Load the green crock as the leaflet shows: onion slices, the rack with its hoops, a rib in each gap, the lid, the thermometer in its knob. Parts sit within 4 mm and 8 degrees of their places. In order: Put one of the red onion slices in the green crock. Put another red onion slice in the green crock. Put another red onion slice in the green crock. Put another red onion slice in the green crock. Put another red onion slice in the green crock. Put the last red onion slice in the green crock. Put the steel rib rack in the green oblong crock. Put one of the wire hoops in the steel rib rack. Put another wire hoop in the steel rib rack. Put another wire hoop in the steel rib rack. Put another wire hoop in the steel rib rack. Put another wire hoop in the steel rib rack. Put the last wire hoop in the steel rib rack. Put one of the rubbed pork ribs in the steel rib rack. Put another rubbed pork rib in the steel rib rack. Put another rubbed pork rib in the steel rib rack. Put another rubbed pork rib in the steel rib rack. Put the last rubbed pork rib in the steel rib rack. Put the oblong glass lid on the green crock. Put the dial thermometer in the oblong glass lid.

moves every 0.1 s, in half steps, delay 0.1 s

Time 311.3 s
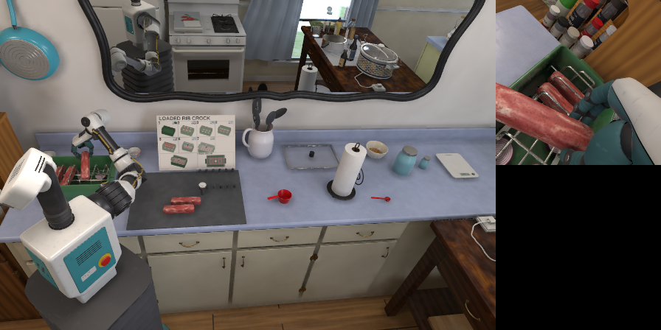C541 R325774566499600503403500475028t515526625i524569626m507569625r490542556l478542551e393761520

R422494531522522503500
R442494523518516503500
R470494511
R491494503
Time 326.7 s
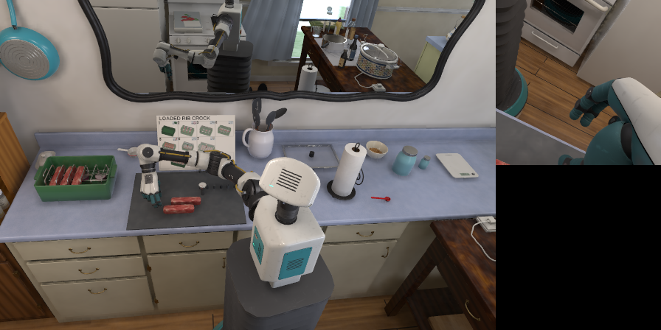C541 R424787514517598504510502401042t515518624i524575626m506575625r490540567l479539560e489745532

R518594544512498496500
R511590520
R504568505
R502536497
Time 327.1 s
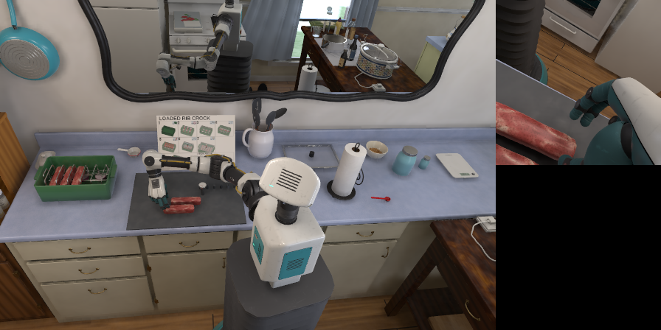C541 R428804524520597512512510401042t515518624i524575626m506575625r490540567l479539560e490752530

hold
hold
hold
hold
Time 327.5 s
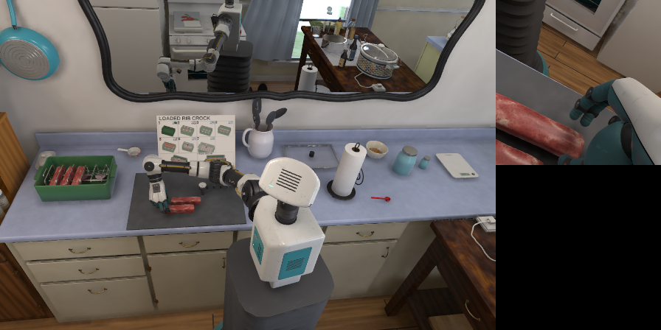C541 R428809524520597513512511401042t515518624i524575626m506575625r490540567l479539560e490755529

R504512498500496500500
R504528498
R504538498500496500500
R502534497
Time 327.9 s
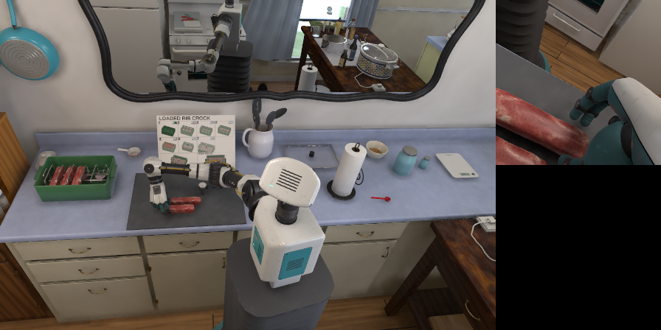C541 R428813524520597513514510402042t515518624i524575626m506575625r490540567l479539560e490757527

R502520497
hold
hold
hold
Rt500512500i500487499m500489500
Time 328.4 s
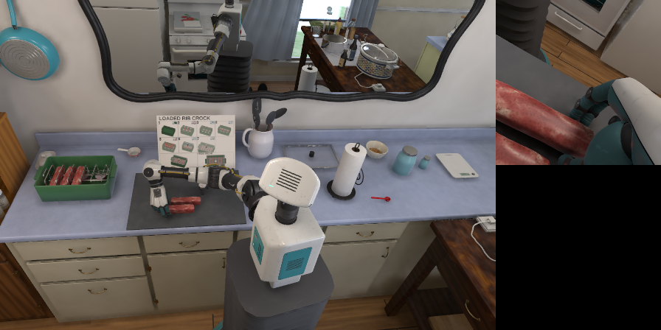C541 R428817524519597513515510402042t515518624i524575626m506575625r490540567l479539560e489760525

hold
Rt500508500i500487500m500489500
Rt501508498i499497499m500499499r500500499l500500499
Rt502523493i498492496m500494496r500500497l500500498
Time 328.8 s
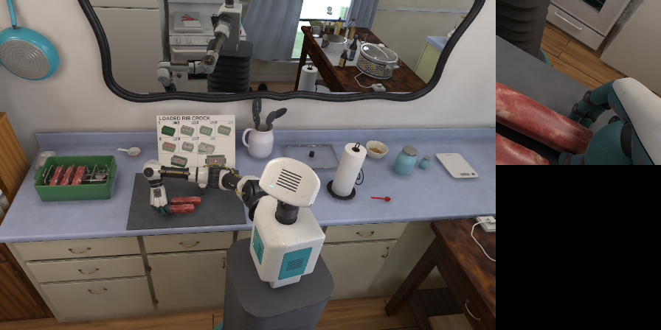C541 R428817524519597513515510402031t515521625i525567627m506567626r490540567l479539560e489760525

Rt504536487i497486494m500488494l500500497
R502488497t504536486i497481494m499484493r500500497
R502472497t505535486i498479494m499483493r500500497l501501497
R504452498r500500497
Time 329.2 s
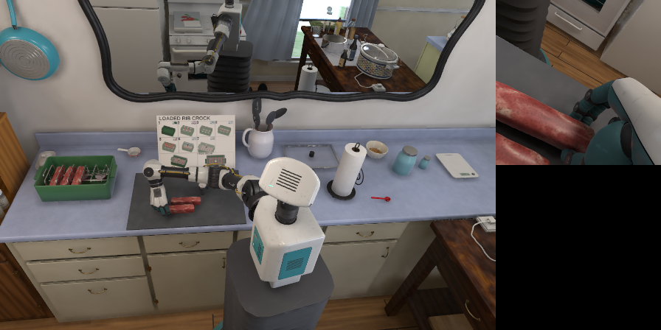C541 R428816524519597513515510402028t515525624i523569625m506569625r490540563l479540557e489759525

R503434499r500500497l501501498
R503414499r500500497l500500498
R503394499
R496380502499506502500r500501497l500500498
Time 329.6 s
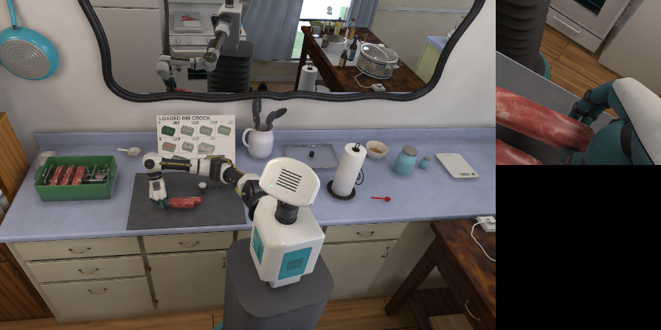C541 R428803525519597513515511402028t515525624i525569626m506569625r490540559l479541554e490752530

R484378509499514504500
R470400516500524507500
R455430523499532509500r499501499l500501499
R446460529499538509500
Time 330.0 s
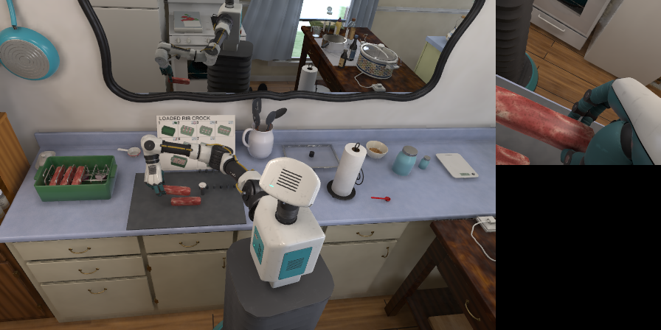C541 R423781528516598511500511401028t515525624i525569626m506569625r490541557l479541552e489739534

R442474531500540510500
R443480529499540512500r500502499l500500499
R446482529501538513500
R446480529501538513500
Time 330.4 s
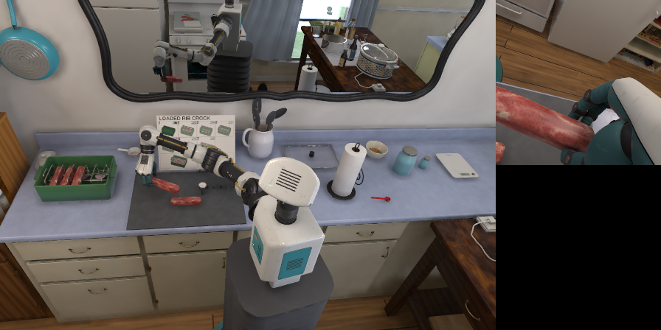C541 R412777533512599506476509403028t515525624i525569626m506569625r490542556l478542551e484741531

R446480529501540513500
R451482525500536510500
R462486520502528508500
R475490512501518506500
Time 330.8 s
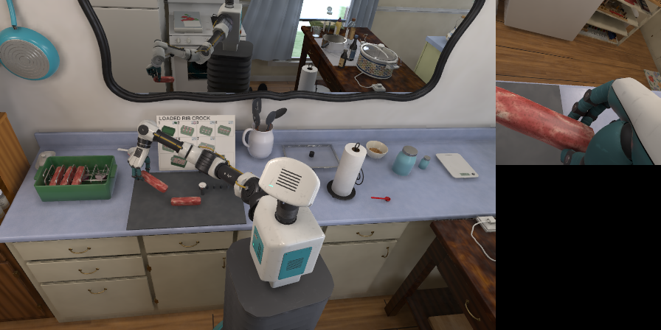C541 R400774539505600503450506413028t515525624i525569626m506569625r490543556l478541551e477741526

R492494504502510504500
R501494498
hold
hold
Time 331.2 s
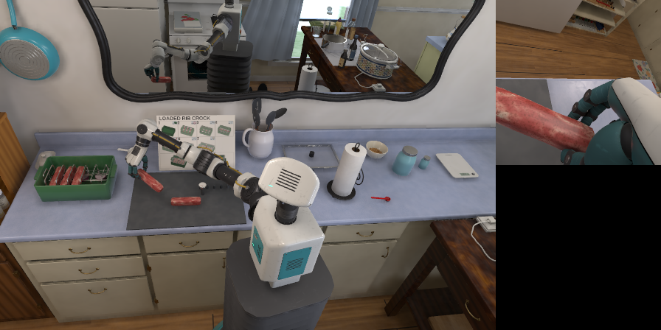C541 R398774540504600504446505416028t515525624i525569626m506569625r490543556l478541551e476741526

hold
hold
R505496496
R506496495
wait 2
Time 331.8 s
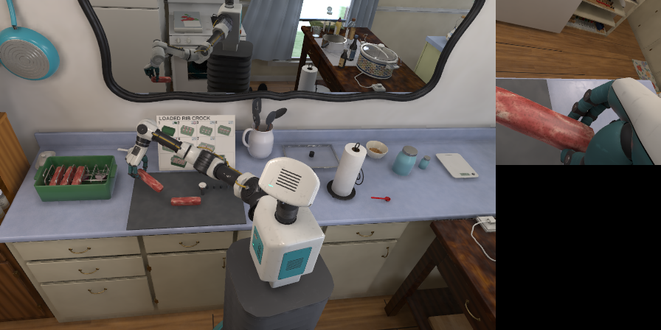C541 R398774540504600504446505416028t515525624i525569626m506569625r490543556l478541551e477741526

hold
B501500500
B505499498
R505496496t505534486i496479492m499483494 B511498496
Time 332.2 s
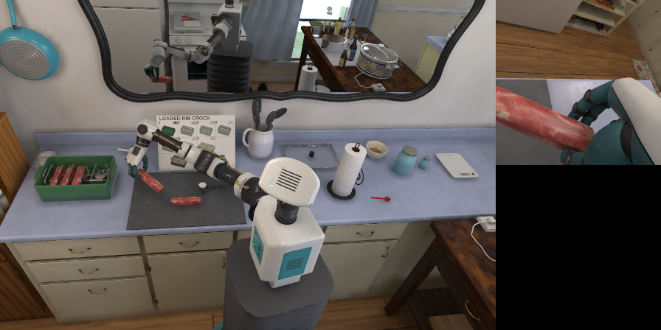C541 R398774540504600504446505416028t515525624i525569626m506569625r490543556l478541551e477741526

B518496494
B523495493
B529494491
B534493489
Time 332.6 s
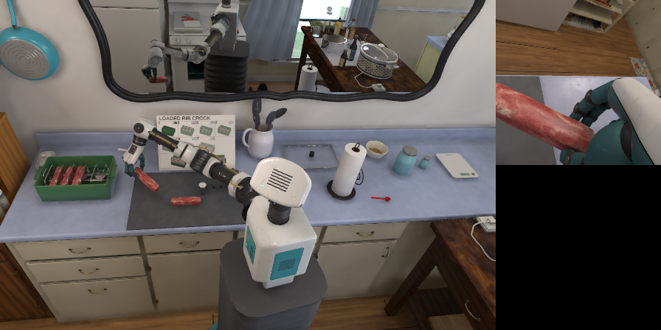C541 R393774542504600504445505417028t516525624i523568625m506568625r490543556l478541551e472741526

B539492487
B542491486
B545491485
B548490484
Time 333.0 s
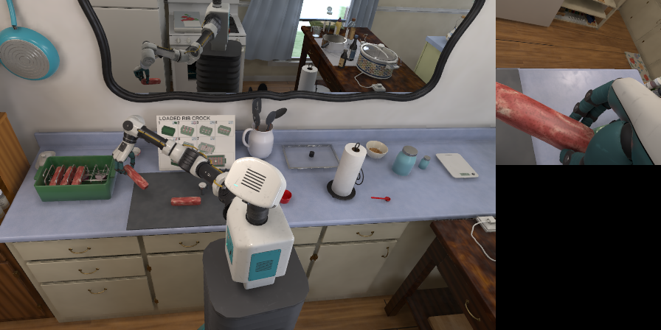C541 R381774546504600504442505419028t516525624i523568625m506568625r490543556l478541551e460741527

B550490484
B551489483
B551489483
B551489483
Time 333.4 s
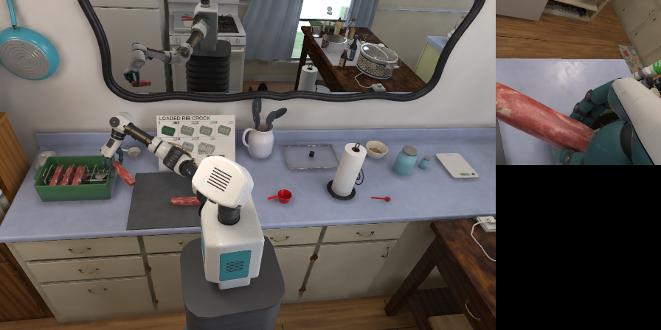C541 R365774552504600504438505422028t516525624i523568625m506568625r490543556l478541551e444741529

R504496498498500499500 B549490484
B548490484
Rt503535486i498479493m500485494 B544491485
B542491486
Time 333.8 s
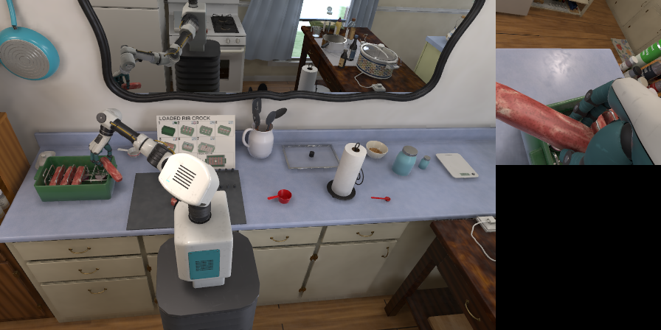C541 R350774558505600503434505425028t516525624i523568625m506568625r490543556l478541551e427741532

B537492488
B533493489
B527495491
B522496493
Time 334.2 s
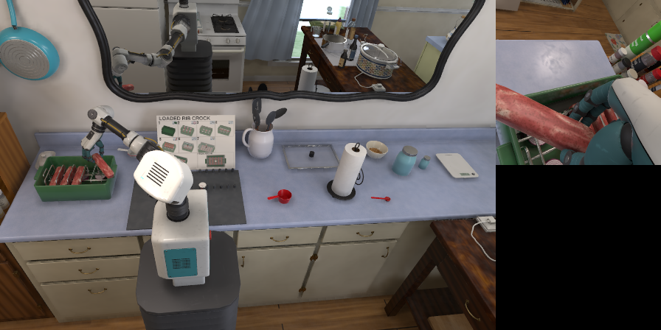C541 R340774564505600503432505427028t515525624i523568625m506568625r490543556l478541551e415741534

B516497495
B510498497
hold
hold
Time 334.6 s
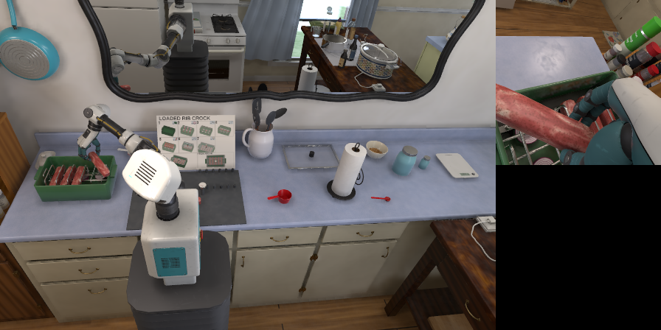C541 R335774566505600503431505428028t515525624i523568625m506568625r490543556l478541551e410740536

R506494495
R499496497502508501500
R492498502503518502500
R486498510507528505500
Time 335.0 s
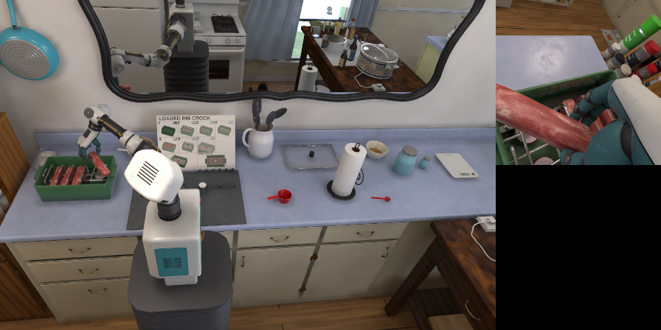C541 R335774566504600503427506432028t515525624i523568625m506568625r490543556l478541551e411741536

R484496513507534507500
R483494515509536508500
R483494515509538508500t502535486i498480493
R481494514509536508500
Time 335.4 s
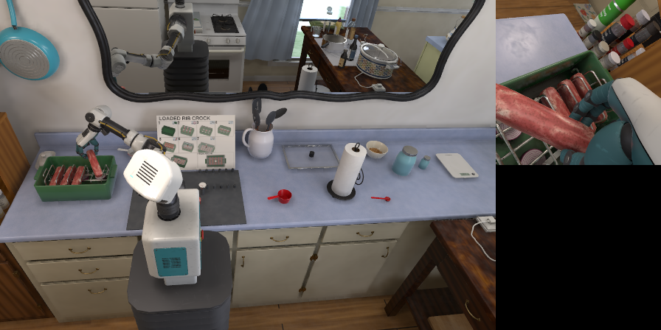C541 R331774570501600508413505451028t515525624i523568625m506568625r490543556l478541551e417741539

R479496512509538508500
R478496514508538510500
R478498514509536508500
R480506515507536507500
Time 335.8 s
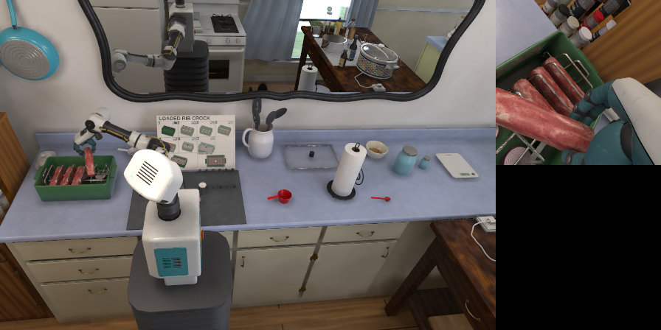C541 R327774573498599513404502473028t513525624i524568625m506568625r490543556l478541551e420741540

R479520512507532507500
R487552508505520503500
R494578501
R501584498501500498500t505535487
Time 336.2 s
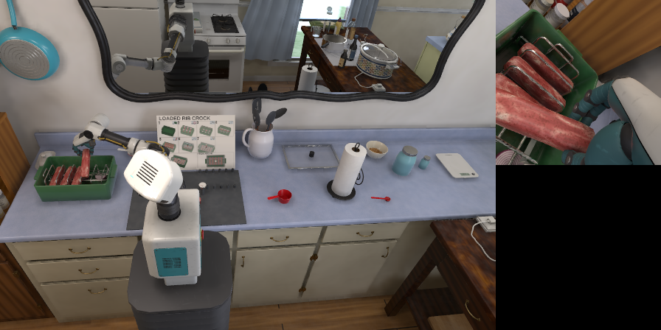C541 R323781576498598517400500490028t513525624i524568625m506569625r490543556l478541551e420746538

R504572498
R502550497
R503532495
hold
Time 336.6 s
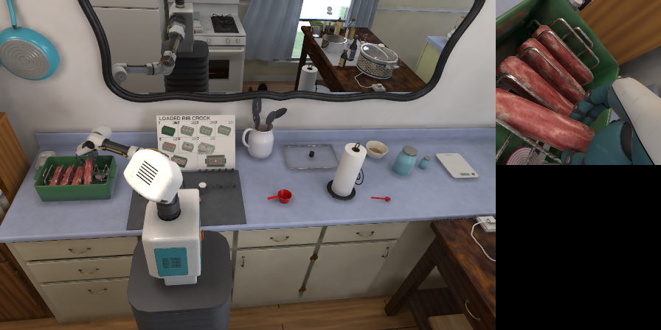C541 R323795576498598518401500490028t514525624i524568625m506568625r490543556l478541551e419753535

R505502496
R502496497
hold
hold
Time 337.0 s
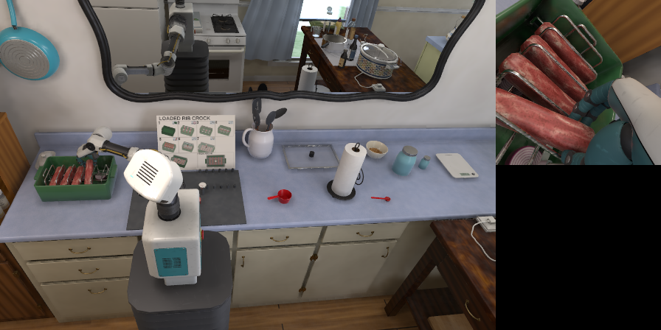C541 R323797576498598518401500490028t514525624i524568625m506568625r490543556l478541551e419754535

hold
R498494499t506535486
R496494499
hold
hold
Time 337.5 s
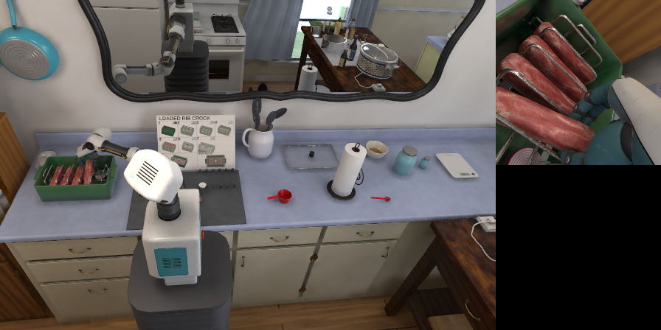C541 R322797576498598518401500490028t515525624i524568625m506568625r490543556l478541551e417754534

hold
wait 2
R501494498
hold
R501494498
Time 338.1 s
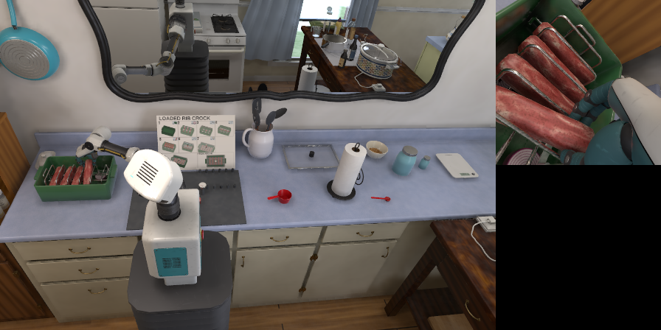C541 R322797576498598518401500490028t515525624i524568625m506568625r490543556l478541551e417754533

hold
R502494497
hold
Rt503527491i498485495m499488496
Rt501509498i499495499m500496499
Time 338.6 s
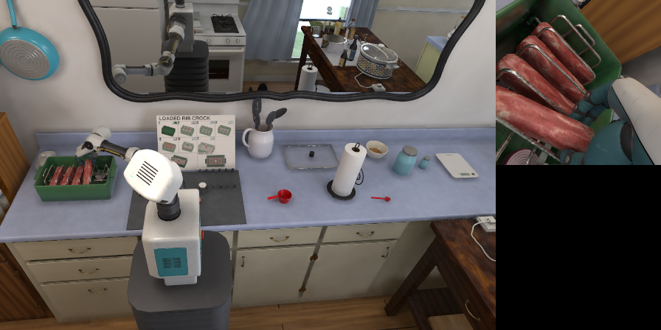C541 R322797577498598518401500490028t515525624i524568625m506568625r490543556l478541551e416754533

Rt500499500i500501500m500501500
Rt500497500i500503500m500503500
Rt500496500i500505500m500505500
Rt500494500i500507500m500507500r500498504l500499504
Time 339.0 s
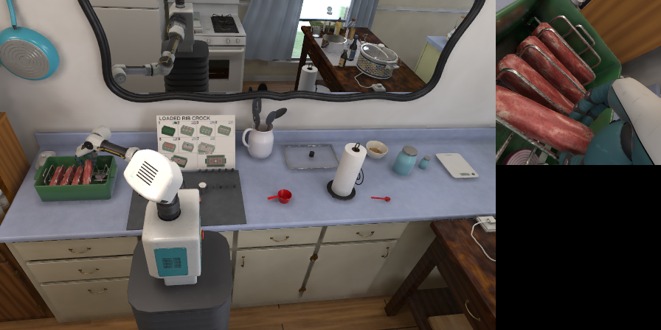C541 R322797576498598518401500490034t515521624i524571625m506571625r490543556l478541551e416754533

Rt500496500i500507500m500503500r500499504l500499503
Rt500499500r500498507l501498506
R502496497t500501500i500499500r500500504l501500503
R502482497r500500503l500500503
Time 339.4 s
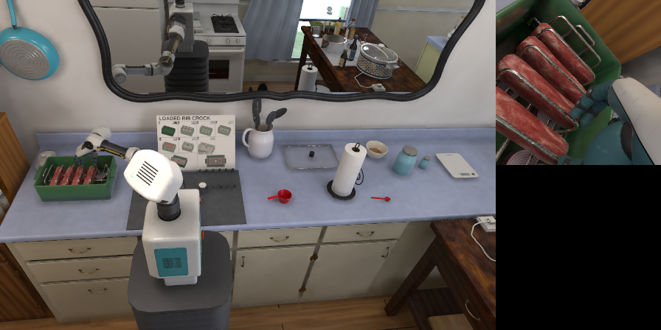C541 R322797576498598518401500490044t515517624i524578625m506575625r490541562l478539556e416754533

R502464497t500501500r500500502l500500502
R504448498502500501500i500499500r500500502
R505440496500498500500
R515444489498488496500r500499501l501500501
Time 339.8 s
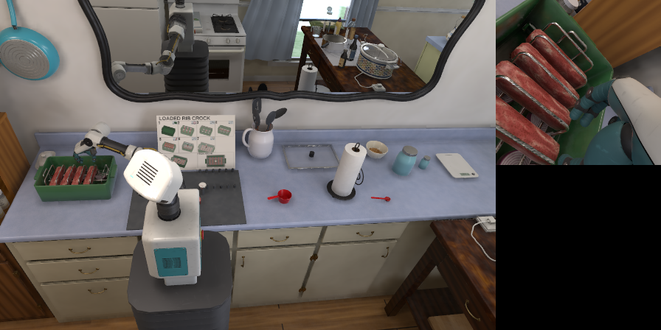C541 R322790577498598518401500490041t515518624i524575626m506575625r490541565l478540558e417752534

R525454481496476495500r500499501
R537472475494468491500
R541486472492464490500
R542494471492464490500
